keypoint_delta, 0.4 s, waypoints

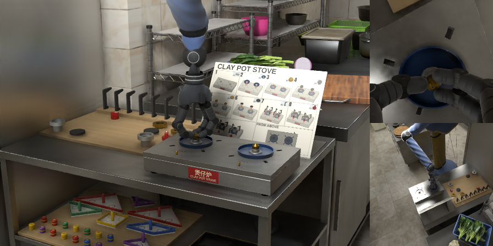R 23 578 1731, 0 100 0, 86 0 52, 7, tips 0 -17 158, 15 11 159, -15 15 160. Base. Camera 1450, -1 29 96, 100 2 0

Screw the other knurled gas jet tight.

R500501503489500509511500490t500496500i500505500m500504500 B500500500
